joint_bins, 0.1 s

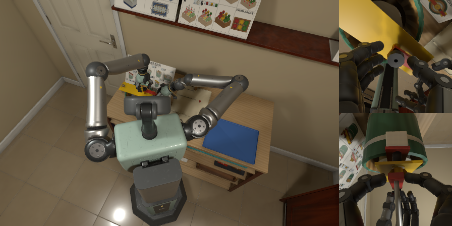R joints 112 62 -122 128 -30 -1 2, 508 -118 249, 34 61 -71, -87 49 0, 26, tips 0 -23 129, 23 102 129, 0 21 130, -23 102 129. L joints 125 -5 -124 81 -60 39 -95, 554 -41 293, 1 2 -100, 1 -100 -2, 39, tips 0 29 145, 23 -27 146, 0 -27 146, -23 -27 146. Torso joints 841. Base. Camera -310 22 1327, 51 -15 -85, -24 -97 3

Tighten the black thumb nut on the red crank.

128 128 128 128 128 128 128 52 128 128 128 128 128 128 128 128 128 128 128 128 122 131 136 125 118 123 166 78 128 128 128 128 128 128 128 128 128 128 128 128 128 128 128 128
